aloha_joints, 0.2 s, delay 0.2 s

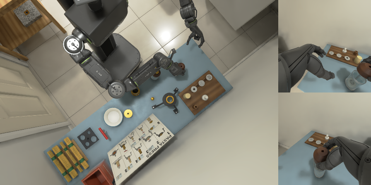R joints 73 10 -84 91 32 -67 109, 557 136 166, 9 53 -84, 98 -18 -1, 47, tips 12 9 105, 20 69 106, 5 68 105, -8 36 47, -18 35 43. L joints 49 82 -60 121 45 -37 103, 527 292 200, 34 -60 -72, -87 -50 0, 62, tips 13 -2 105, 20 -77 105, 5 -76 105, -8 -34 55, -18 -32 50. Torso joints 691. Base. Camera 525 -231 1255, -5 7 -100, 75 66 0
[0.862, 1.437, -1.054, 2.113, 0.778, -0.641, 1.799, 0.77, 0.013, -0.002, 0.105, 0.020, -0.077, 0.105, 0.005, -0.076, 0.105, -0.008, -0.034, 0.055, -0.018, -0.032, 0.050, 1.269, 0.172, -1.467, 1.597, 0.561, -1.176, 1.907, 0.58, 0.012, 0.009, 0.105, 0.020, 0.069, 0.106, 0.005, 0.068, 0.105, -0.008, 0.036, 0.047, -0.018, 0.035, 0.043, 0.691, 0.000, 0.000, 0.000]

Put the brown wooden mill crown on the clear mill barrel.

[0.862, 1.437, -1.054, 2.113, 0.778, -0.641, 1.799, 0.77, 0.013, -0.001, 0.105, 0.020, -0.077, 0.105, 0.006, -0.076, 0.105, -0.008, -0.034, 0.055, -0.018, -0.032, 0.050, 1.214, 0.167, -1.491, 1.564, 0.501, -1.132, 1.920, 0.40, 0.014, 0.030, 0.101, 0.019, 0.058, 0.104, 0.005, 0.060, 0.104, -0.008, 0.036, 0.047, -0.018, 0.036, 0.043, 0.691, 0.000, 0.000, 0.000]
